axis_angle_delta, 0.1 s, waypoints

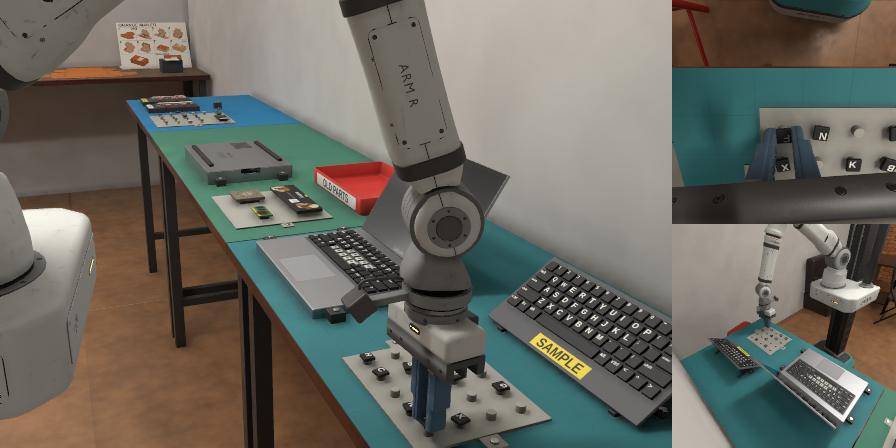R 523 -93 829, 0 0 -100, -23 97 0, 15. Base. Camera 275 -680 1256, 22 92 -32, 97 -23 1

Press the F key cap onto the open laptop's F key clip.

position: 0.2 2.1 1.4; rotation: -0.11 0.79 -0.60 0.5; gripper: 1.0
base: 0.1 0.0 0.0
